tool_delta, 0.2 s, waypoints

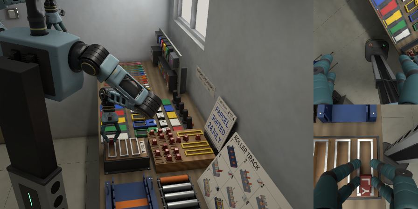R -206 847 1157, 7 89 -45, -98 -1 -18, 14, tips 19 -15 131, 19 15 131, -19 16 131, -19 -16 131. L -511 447 1473, 0 100 0, 91 0 -42, 112, tips 19 66 131, 19 -66 131, -19 -66 131, -19 66 131. Base. Camera 911, 1 49 87, 100 -2 0

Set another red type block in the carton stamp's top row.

R496497501491500495500t500500500i500500501m500492498r500508497 L500500500
